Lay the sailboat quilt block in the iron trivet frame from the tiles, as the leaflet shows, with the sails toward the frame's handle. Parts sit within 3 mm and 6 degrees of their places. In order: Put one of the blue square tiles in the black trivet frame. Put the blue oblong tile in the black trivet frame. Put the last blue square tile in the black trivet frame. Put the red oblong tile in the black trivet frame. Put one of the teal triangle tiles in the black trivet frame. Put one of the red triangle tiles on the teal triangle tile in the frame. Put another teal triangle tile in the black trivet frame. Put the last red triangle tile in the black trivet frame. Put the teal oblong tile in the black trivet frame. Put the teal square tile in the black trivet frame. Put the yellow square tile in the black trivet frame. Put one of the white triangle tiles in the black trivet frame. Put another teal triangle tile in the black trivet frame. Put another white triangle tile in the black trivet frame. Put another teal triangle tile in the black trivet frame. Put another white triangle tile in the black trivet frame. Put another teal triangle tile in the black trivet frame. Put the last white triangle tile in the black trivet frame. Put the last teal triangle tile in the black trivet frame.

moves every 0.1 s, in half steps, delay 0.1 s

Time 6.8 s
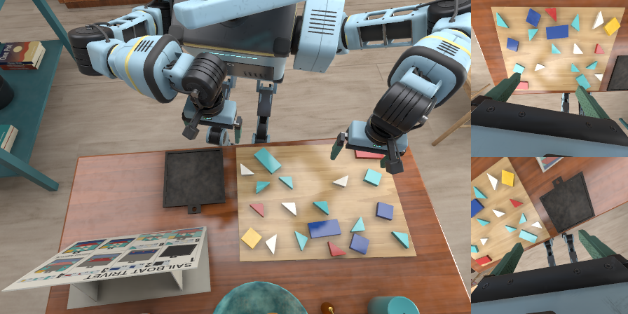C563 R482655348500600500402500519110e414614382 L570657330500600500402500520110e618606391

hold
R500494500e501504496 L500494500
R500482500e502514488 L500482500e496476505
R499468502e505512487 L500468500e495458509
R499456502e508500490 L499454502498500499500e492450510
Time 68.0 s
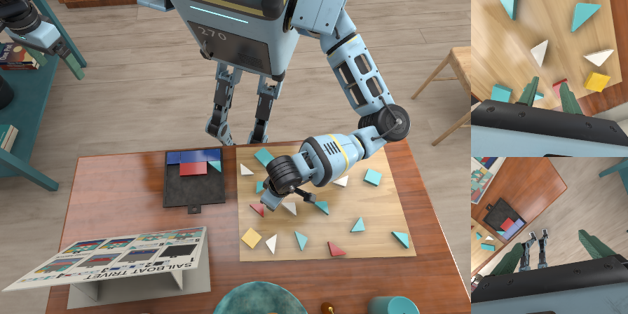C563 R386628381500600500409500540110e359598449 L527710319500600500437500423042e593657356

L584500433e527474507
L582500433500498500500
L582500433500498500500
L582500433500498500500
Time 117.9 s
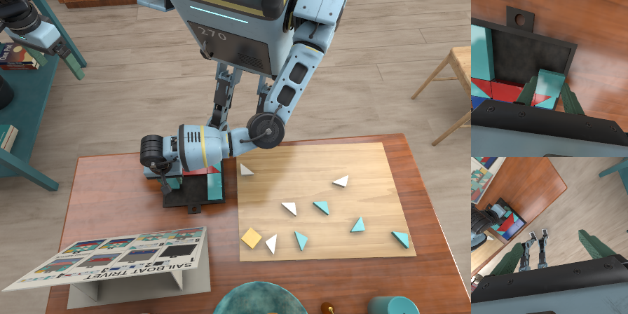C563 R386628381500600500409500540110e359598449 L439720341500600500400500493047e515662356

L500512500
L500510500
L500508502
L498506504
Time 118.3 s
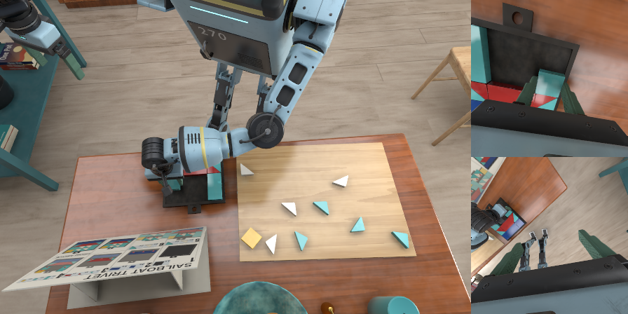C563 R386628381500600500409500540110e359598449 L440722341500600500400500493047e515663357

L498506504
hold
L500502500
L500502500
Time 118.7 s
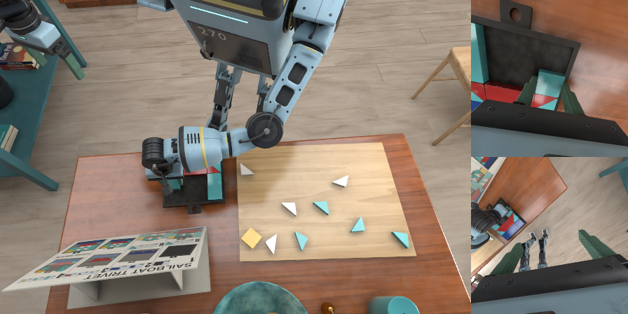C563 R387628381500600500409500540110e359598449 L439723342500600500400500493047e514663358

hold
hold
L500502500500500500512
hold
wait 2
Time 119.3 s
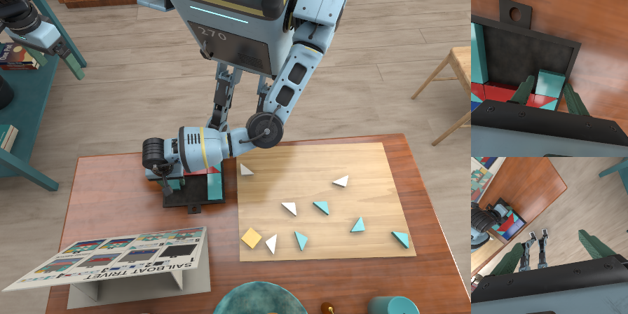C563 R386628381500600500409500540110e359598449 L439724342500600500400500493059e514664358

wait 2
L502482500
L506462497e510482483
L524448487500504500500
L545446477500508500500
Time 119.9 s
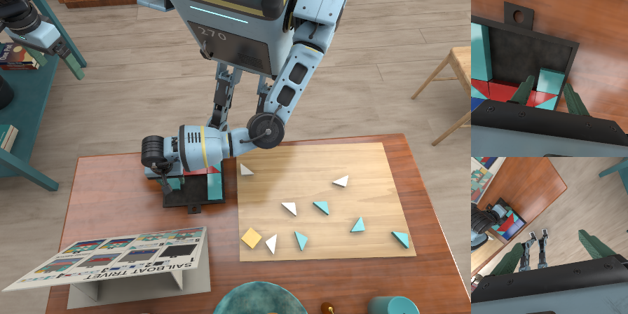C563 R386628381500600500409500540110e359598449 L440720342499600500400499493059e515662356

L568458470500514498500
L583474461500518498500
L589490458502522500500
L589498458502528500500
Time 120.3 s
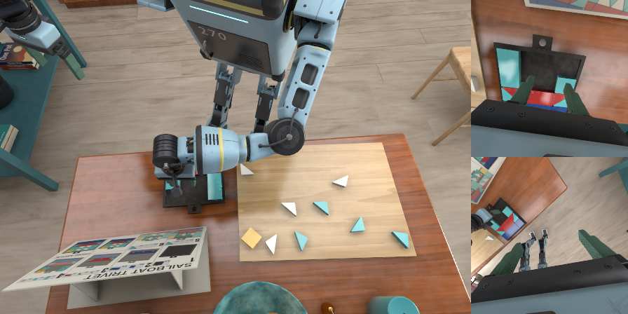C563 R386628381500600500409500540110e359598449 L454710335500600499400500503059e529660349

L590500456500530498500e583488477
L592500456500532498500e583484481
L590500454502532498500e582484489
L588500452502532500500
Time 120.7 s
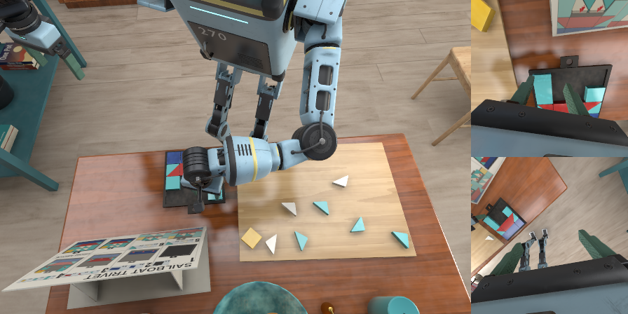C563 R386628381500600500409500540110e359598449 L474710326500600500403500526059e548658344

L587502448500530500500
L583502443500530500500
L574500436500530498500
L563500429500526498500
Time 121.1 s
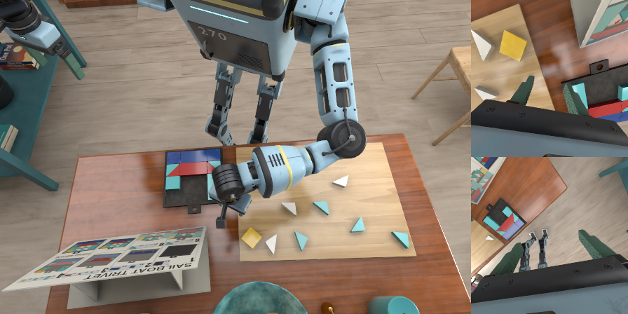C563 R387628381500600500409500540110e359598449 L493710314499600500412499548059e564655344

L548506429500522500500
L537512438500518500500
L523522454500512500500
L513530471500508500500
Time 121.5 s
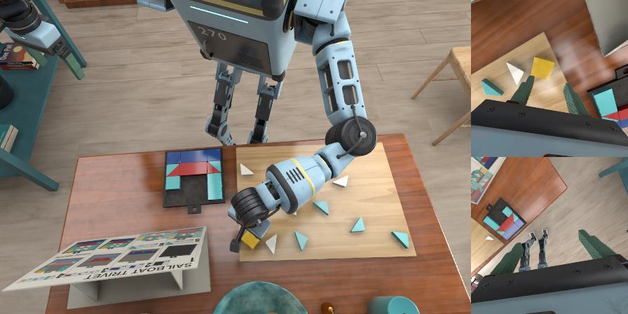C563 R386628381500600500409500540110e359598449 L505711299500600500422500563059e567652343

L506530487
L502520496
L500510502
hold
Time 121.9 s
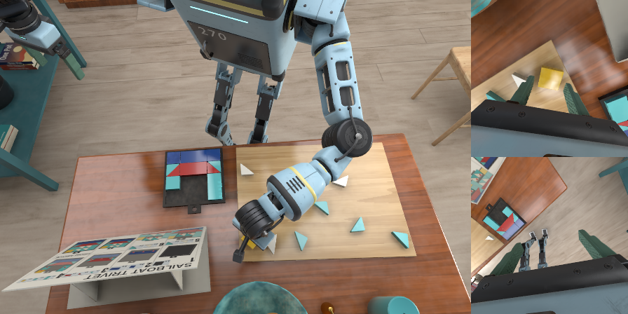C563 R386628381500600500409500540110e359598449 L506717295500600500424499566059e565654343

hold
hold
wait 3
L498510500
L498518500
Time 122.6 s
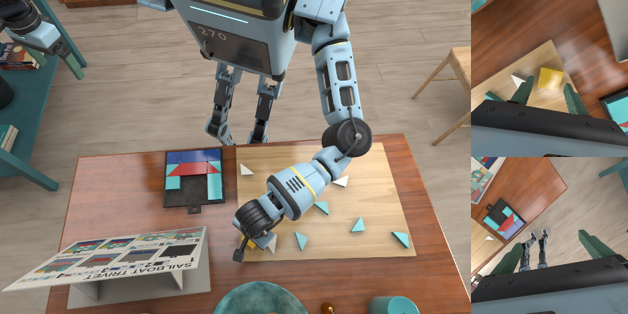C563 R386628381500600500409500540110e359598449 L506718295500600500424500565059e566654343

L500524500
L500522500e496502500
L500516500
L500506500
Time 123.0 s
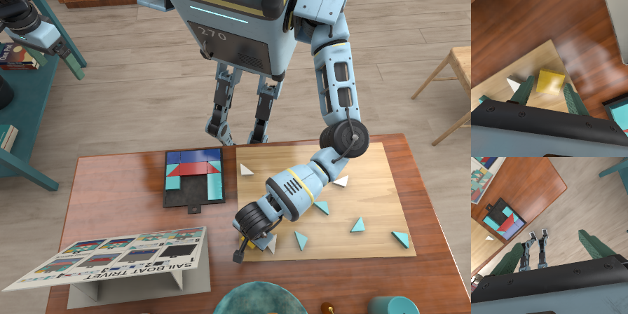C563 R386628381500600500409500540110e359598449 L506722295500600500424500565059e564655344

L498504502
L498502500
hold
hold
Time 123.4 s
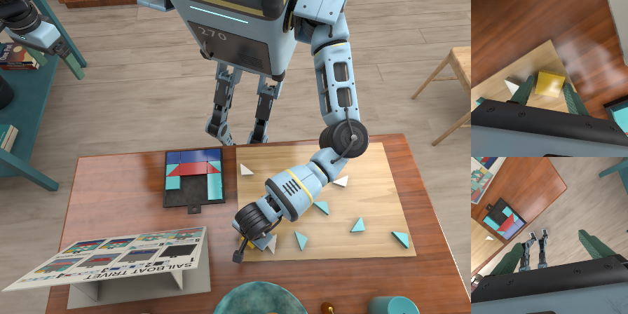C563 R386628381500600500409500540110e359598449 L506723295500600500424500565059e564655344

L500500500500500500484
hold
hold
hold
hold
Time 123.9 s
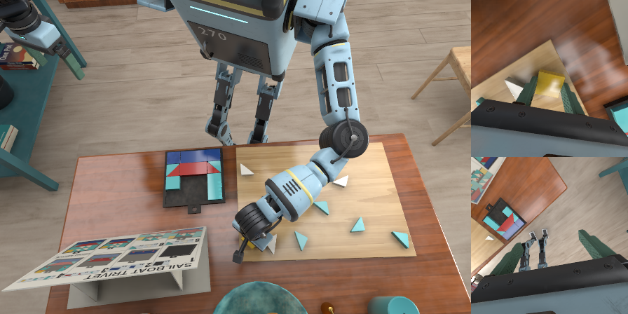C563 R386628381500600500409500540110e359598449 L506723295500600500424500565047e564655344

L500500500500500500495
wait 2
L500482502
L497462506
L490444521498498500500
L481438542500492500500
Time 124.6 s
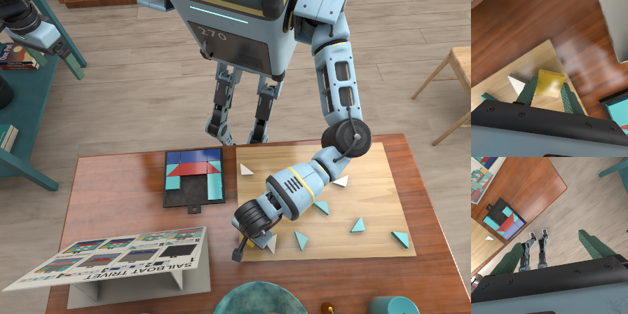C563 R386628381500600500409500540110e359598449 L506718296500600500424500565047e565654343

L464454564500486500500
L449480579500480498500
L429496574500474498500e464514500
L415500559500470500500e440512497
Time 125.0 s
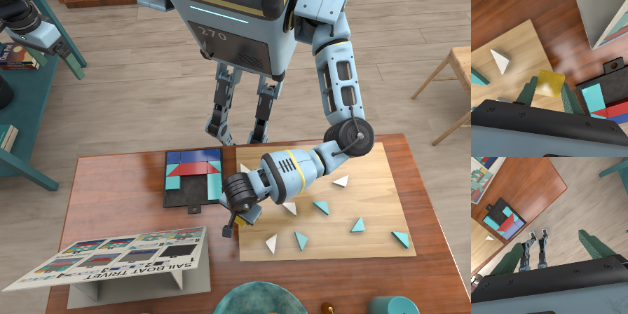C563 R387628381500600500409500540110e359598449 L496710311501600499417501555047e567654343

L402500547500466500500
L399500539500464502500
L398498533500464502500
L398500531500464500500
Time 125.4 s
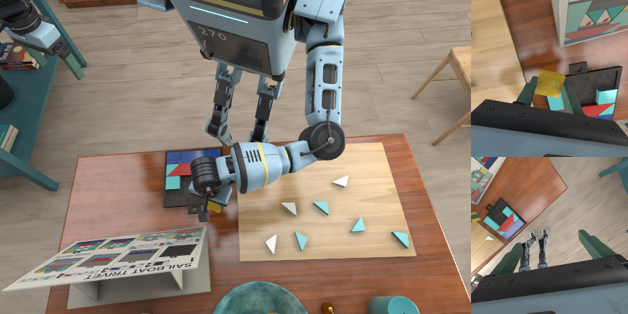C563 R386628381500600500409500540110e359598449 L475710321500600500405500532047e550657344

L396500528500464500500
L398502527498466502500e401492521
L407506523498472502500
L419514521498476502500
